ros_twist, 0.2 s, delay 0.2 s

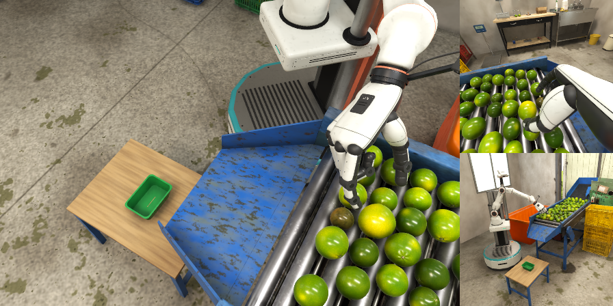R 228 736 559, -16 59 -79, 97 22 -3, 57, tips 21 11 177, 21 116 178, 9 62 105, -14 57 93, -30 55 84. Camera 572 959 1139, -14 -54 -83, -97 25 0

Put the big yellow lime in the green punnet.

twist: {linear: {x: 0.000, y: 0.022, z: -0.041}, angular: {x: -0.02, y: 0.04, z: 0.05}}
gripper: {position: 0.053}
thumb: {thumb_x: 0.000, thumb_y: -0.006, thumb_z: 0.000}
index: {index_x: 0.000, index_y: 0.024, index_z: 0.000}
middle: {middle_x: 0.000, middle_y: -0.004, middle_z: 0.007}
ring: {ring_x: 0.000, ring_y: 0.002, ring_z: 0.012}
little: {little_x: 0.000, little_y: 0.000, little_z: 0.011}
